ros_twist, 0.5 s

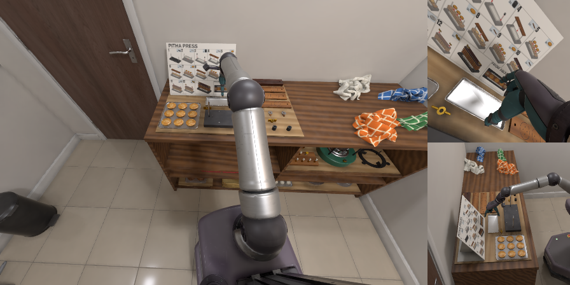R 808 -51 117, 0 0 -100, 98 -19 0, 65, tips 15 -7 124, 16 101 125, 6 44 74, -10 40 66, -21 39 60. Base. Camera 17 141 653, 60 -11 -80, -17 -98 0

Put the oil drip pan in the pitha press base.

twist: {linear: {x: -0.001, y: -0.001, z: -0.072}, angular: {x: 0.00, y: 0.00, z: 0.00}}
gripper: {position: 0.064}
thumb: {thumb_x: 0.000, thumb_y: 0.000, thumb_z: 0.000}
index: {index_x: 0.000, index_y: 0.000, index_z: 0.000}
middle: {middle_x: 0.000, middle_y: 0.000, middle_z: 0.000}
ring: {ring_x: 0.000, ring_y: 0.000, ring_z: 0.000}
little: {little_x: 0.000, little_y: 0.000, little_z: 0.000}
cmd_vel: {linear: {x: 0.000, y: 0.000}, angular: {z: 0.000}}
